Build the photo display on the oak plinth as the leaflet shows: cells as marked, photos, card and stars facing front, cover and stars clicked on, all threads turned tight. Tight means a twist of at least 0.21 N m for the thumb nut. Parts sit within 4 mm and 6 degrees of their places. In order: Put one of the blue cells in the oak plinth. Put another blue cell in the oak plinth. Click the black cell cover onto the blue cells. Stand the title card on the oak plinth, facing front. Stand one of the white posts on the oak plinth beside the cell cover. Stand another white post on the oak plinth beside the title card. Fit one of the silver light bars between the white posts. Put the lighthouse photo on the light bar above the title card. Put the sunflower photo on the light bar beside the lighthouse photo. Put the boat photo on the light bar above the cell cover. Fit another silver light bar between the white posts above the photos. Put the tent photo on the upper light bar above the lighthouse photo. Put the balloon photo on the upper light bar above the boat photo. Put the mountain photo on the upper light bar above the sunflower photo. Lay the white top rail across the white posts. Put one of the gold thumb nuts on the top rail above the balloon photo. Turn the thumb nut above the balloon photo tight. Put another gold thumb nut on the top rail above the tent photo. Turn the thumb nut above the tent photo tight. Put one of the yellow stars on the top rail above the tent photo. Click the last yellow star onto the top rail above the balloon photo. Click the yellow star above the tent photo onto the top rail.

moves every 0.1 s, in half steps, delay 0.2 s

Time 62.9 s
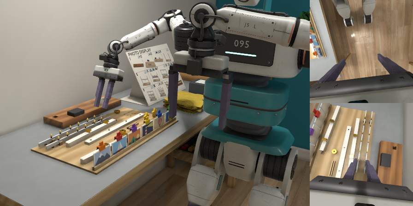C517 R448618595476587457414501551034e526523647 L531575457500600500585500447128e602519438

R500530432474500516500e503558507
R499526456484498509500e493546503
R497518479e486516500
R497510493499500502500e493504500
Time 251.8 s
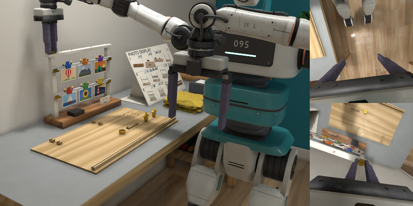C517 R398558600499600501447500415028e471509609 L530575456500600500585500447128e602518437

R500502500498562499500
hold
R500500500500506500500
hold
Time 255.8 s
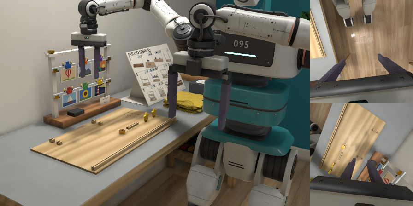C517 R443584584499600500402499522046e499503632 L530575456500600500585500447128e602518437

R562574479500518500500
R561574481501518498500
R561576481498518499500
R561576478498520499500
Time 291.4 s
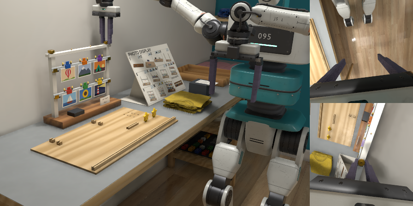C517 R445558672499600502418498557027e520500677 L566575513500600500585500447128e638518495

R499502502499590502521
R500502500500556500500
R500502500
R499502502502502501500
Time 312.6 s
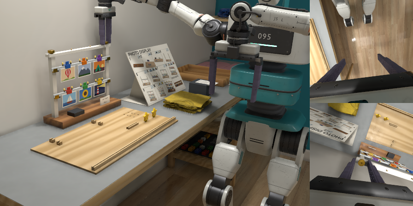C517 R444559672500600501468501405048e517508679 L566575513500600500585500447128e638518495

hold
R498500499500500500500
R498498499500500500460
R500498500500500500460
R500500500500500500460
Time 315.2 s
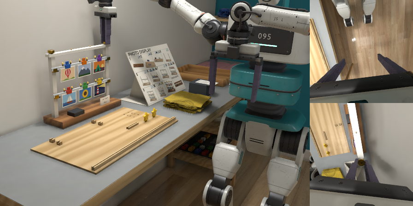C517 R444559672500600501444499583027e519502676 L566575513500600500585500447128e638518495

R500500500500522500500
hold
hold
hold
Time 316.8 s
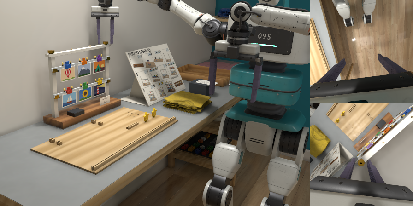C517 R444559672499600501402499481048e518505678 L566575513500600500585500447128e638518495

R502500501501404498500
R500500500501404498500
R500500500501410498500
R500502500500444500500
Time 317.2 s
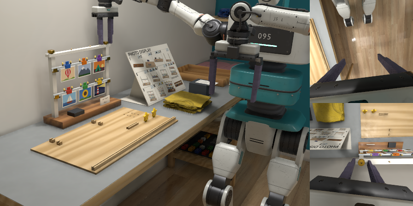C517 R444559672500600501441501419048e518507678 L566575513500600500585500447128e638518495

hold
R500500500500498500500
hold
hold
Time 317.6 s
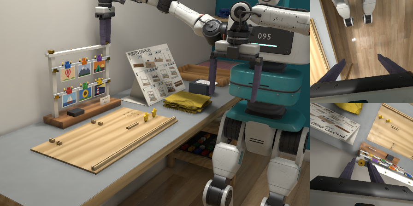C517 R444559672499600501472501404048e517508679 L566575513500600500585500447128e638518495

R500498500499500497500
R500496500499500497460
R500498500498500499460
R500500500500500500460
hold
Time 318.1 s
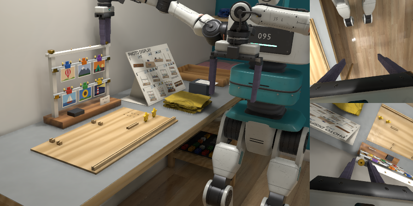C517 R444558672501600501471501404048e517508678 L566575513500600500585500447128e638518495

R500500500500500500469
hold
hold
hold
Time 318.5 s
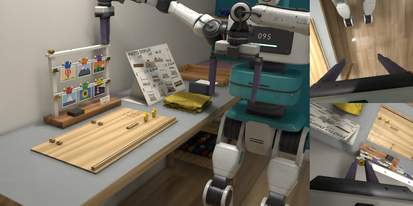C517 R444558672501600501471501404027e517508678 L566575513500600500585500447128e638518495

R500502500500508500500
R500502500500546500500
R500502500500586500500
R498502499502602501500
R498502499502598501500
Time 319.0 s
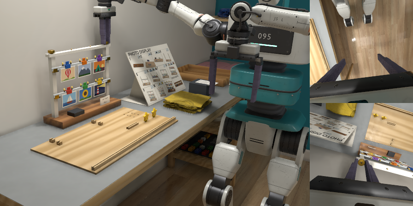C517 R444559672501600500442501419027e517507678 L566575513500600500585500447128e638518495

R498502499500562500500
hold
hold
hold
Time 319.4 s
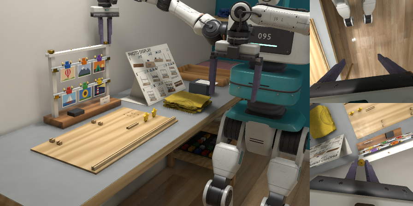C517 R444559672501600501412501453027e517506677 L566575513500600500585500447128e638518495

R498500499500502500515
hold
hold
hold
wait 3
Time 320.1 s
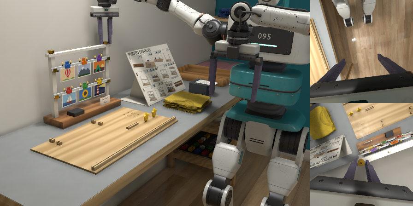C517 R444559672501600501411501454042e517506677 L566575513500600500585500447128e638518495

hold
R500490500
R504476498500502500484
R517460490500508500500
R530454477500514500500
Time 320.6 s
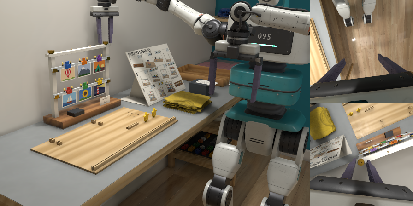C517 R444557672501600501411501454042e517506677 L566575513500600500585500447128e638518495

R549470460499522502500e545464519
R562498451499530502500e557468529
R567532451500532500500
R563558453498530499500
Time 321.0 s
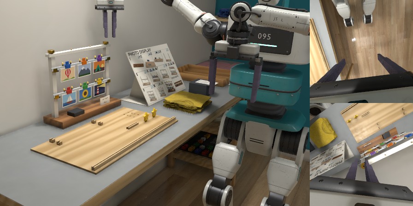C517 R454550664500600501405500470026e526498680 L566575513500600500585500447128e638518495

R560572454498528499500e535512534
R560576454498528499500
R557578454498526499500
R557578454498526499500
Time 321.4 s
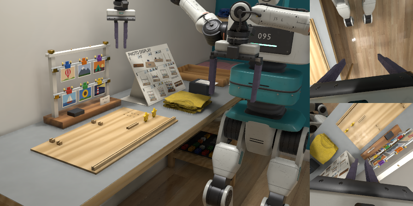C517 R466563655500600501401500489026e533499686 L566575513500600500585500447128e638518495

R557576454498528499500
R559576455498528499500
R558576457498528499500
R556576456497528501500
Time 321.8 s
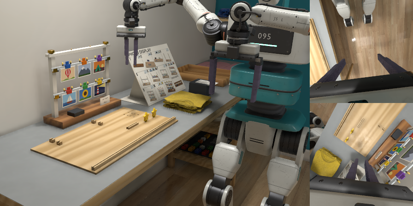C517 R479580645500600501400500510026e538498688 L566575513500600500585500447128e638518495

R556576456499526502500
R557576454500526500500
R559576455498528499500
R556576456498528499500
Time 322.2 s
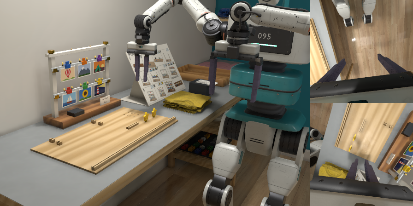C517 R492597635500600501405500530026e536497687 L566575513500600500585500447128e638518495

R550572462499524502500
R541566468499520502500
R526546479498512499500
R511528491498506499500
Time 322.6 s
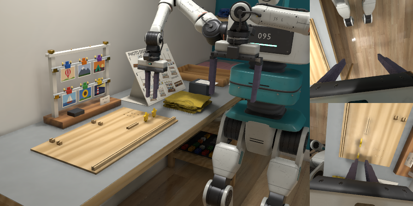C517 R504616625500600501413499549026e523501680 L566575513500600500585500447128e638518495

R504512498
hold
hold
hold
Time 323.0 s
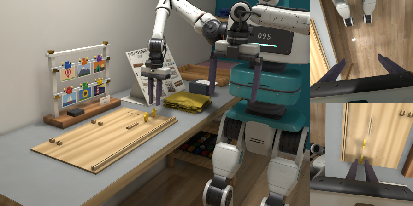C517 R506619624500600500414500552026e521503679 L566575513500600500585500447128e638518495

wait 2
R499504502
R499512502500502500500
R499522502
R499528504
R501534503
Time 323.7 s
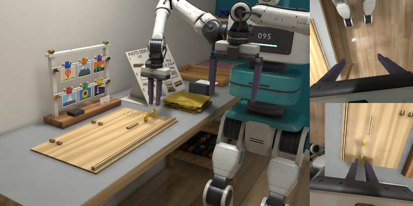C517 R506621624500600500415500552026e519504678 L566575513500600500585500447128e638518495

R500536500
R500532500
R500526500
R500516500
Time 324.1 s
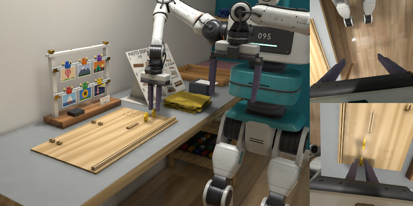C517 R506629625500600500415500552026e515508677 L566575513500600500585500447128e638518495

R500508500
R500504500
hold
hold
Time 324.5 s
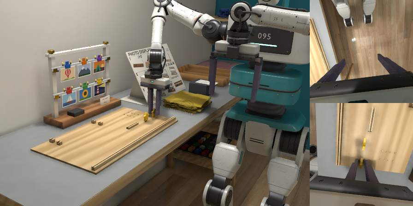C517 R506632624500600500415500552026e514510676 L566575513500600500585500447128e638518495

R500498500500500500474
hold
hold
hold
hold
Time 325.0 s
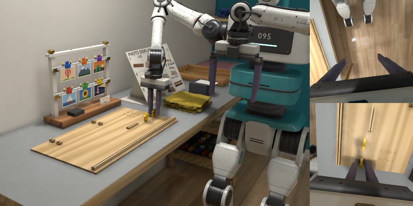C517 R506632625500600500415500552026e514510676 L566575513500600500585500447128e638518495

hold
hold
hold
R500494500
R500484500
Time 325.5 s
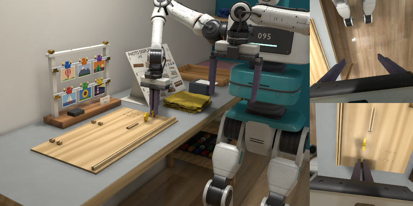C517 R506632625500600500415500552008e514510676 L566575513500600500585500447128e638518495

R497470501
R491458503
R474444509
R457434517
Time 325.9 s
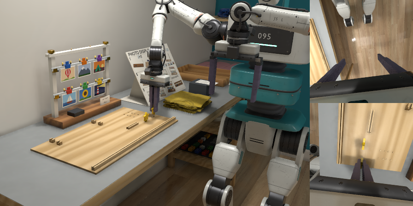C517 R505626625500600500415500552008e517506677 L566575513500600500585500447128e638518495

R443428520500502500500
R437426522
R433424524
R432424526
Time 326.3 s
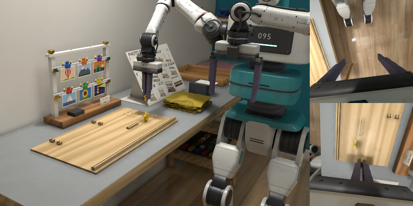C517 R493610629500600500415500553008e526498681 L566575513500600500585500447128e638518495

R433426524
R433426524
R433424524
R431424523
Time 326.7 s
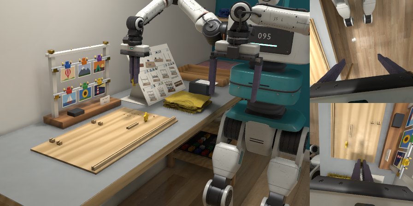C517 R480595634500600499415500553008e529497682 L566575513500600500585500447128e638518495

R433426524
R432426526502502501500
R433424524
R433424524
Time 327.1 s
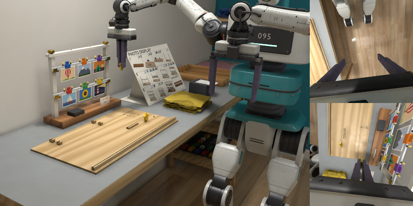C517 R465578640500600499415501553008e527498681 L566575513500600500585500447128e638518495

R430424525
R430426525
R430434525
R432442526
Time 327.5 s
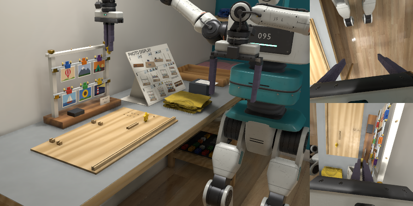C517 R448558646500600499416501554008e518499673 L566575513500600500585500447128e638518495

R437462522502502501500
R442482521
R456496516
R474506509
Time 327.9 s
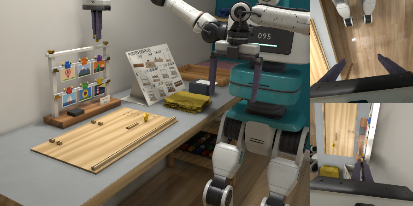C517 R435549651501600499416501554007e507500658 L566575513500600500585500447128e638518495

R488508504
R496504502
hold
hold
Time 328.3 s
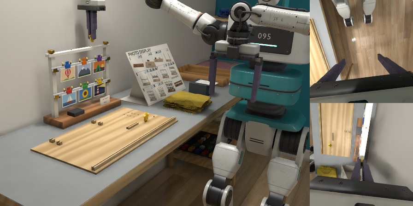C517 R431550652500600500416500554007e504501654 L566575513500600500585500447128e638518495

R498502496
R496502492
R492504487
R491508484500498500500
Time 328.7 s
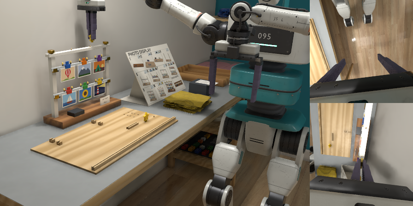C517 R431551651500600500416500554007e504502654 L566575513500600500585500447128e638518495

R492512487
R494512494
R497514498
R500516500
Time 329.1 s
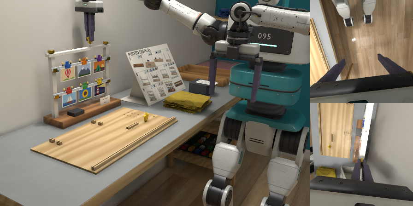C517 R429553649500600500416500554007e502503651 L566575513500600500585500447128e638518495

R500512500
R498508499
hold
hold
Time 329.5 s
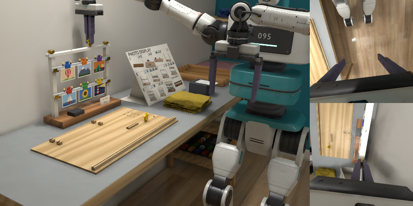C517 R429555649500600500416500554007e503503652 L566575513500600500585500447128e638518495

R498506499
R498512499
R498518499
R498522499
hold
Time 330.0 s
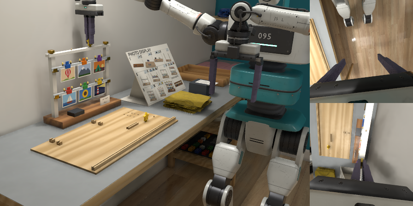C517 R429556649500600500416500554007e503503653 L567575513500600500585500447128e638518495

hold
R497510501
R497500501
R497498498
